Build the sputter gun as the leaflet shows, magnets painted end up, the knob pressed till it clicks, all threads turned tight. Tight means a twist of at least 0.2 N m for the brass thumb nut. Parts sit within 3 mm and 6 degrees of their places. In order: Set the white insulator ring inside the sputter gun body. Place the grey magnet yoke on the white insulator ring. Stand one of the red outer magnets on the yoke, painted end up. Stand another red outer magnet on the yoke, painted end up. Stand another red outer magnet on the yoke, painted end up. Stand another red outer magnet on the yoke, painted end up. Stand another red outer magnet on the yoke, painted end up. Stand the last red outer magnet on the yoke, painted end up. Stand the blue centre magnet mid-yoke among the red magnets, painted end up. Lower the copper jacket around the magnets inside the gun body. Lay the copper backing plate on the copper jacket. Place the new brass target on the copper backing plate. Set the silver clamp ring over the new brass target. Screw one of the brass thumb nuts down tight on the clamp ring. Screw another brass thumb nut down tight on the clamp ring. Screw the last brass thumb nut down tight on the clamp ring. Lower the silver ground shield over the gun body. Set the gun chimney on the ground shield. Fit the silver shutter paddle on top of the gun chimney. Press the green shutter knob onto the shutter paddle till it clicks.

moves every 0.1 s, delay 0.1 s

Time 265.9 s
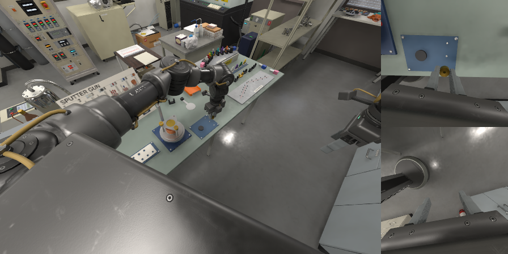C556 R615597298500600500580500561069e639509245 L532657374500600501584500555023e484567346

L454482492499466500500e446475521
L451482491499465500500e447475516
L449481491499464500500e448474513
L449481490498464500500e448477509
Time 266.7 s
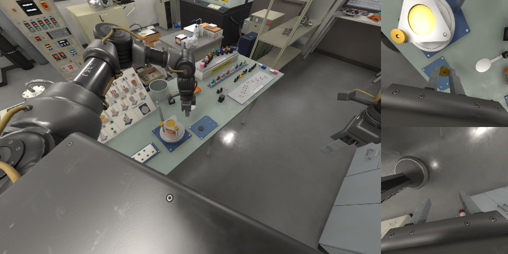C556 R615597298500600500580500561069e639509244 L492641367501600501498499600023e440549356

L461485493499470500500e462484494
L472490495499476500500e474490494
L482500496499486501500e484501497
L489505498e491504499
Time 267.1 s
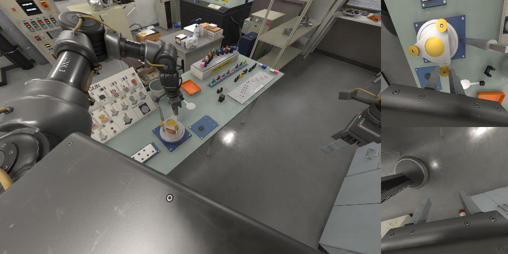C556 R615596298500600500580500561069e640509244 L478635365501600501462500593023e424542354

L495505499e495503500
L498503500500500500500e497501500
hold
hold
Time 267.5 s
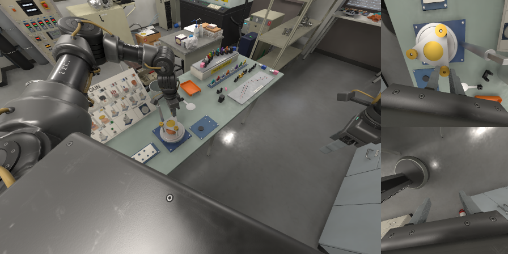C556 R615598298500600500580500561069e639510244 L475638364500600500458500591023e421545353

hold
L500500500
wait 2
L500501500
L500503500
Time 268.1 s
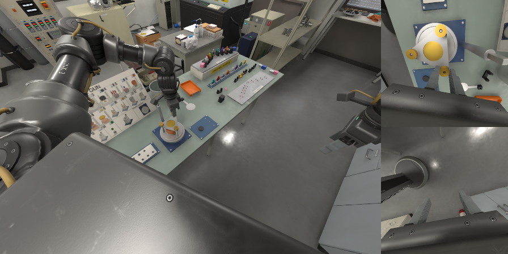C556 R615598298500600500580500561069e639510245 L475639364500600500458500591023e421545354

L499505500
L499506500
L500506500
L500505500
